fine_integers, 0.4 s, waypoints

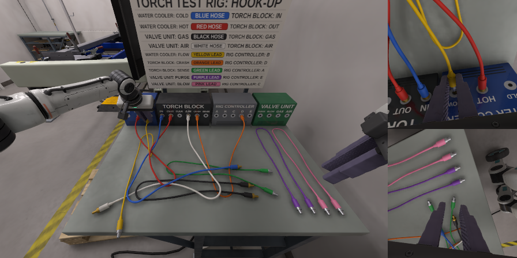R 339 -341 181, 11 17 -98, -84 53 0, 27. L 709 204 76, 45 -2 -89, 4 100 -1, 14. Base. Head -2 41. Camera 155 -2 485, 76 -2 -65, -3 -100 0
33890,-34137,18142,-14285,25937,1390,2734,70884,20351,7580,508,26697,-220,1369,0,0,0,-273,7098

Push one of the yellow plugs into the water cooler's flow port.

33867,-34124,18144,-14286,25933,1403,2734,71031,20342,7511,457,26636,-136,6,5,-2,-1,-269,7106
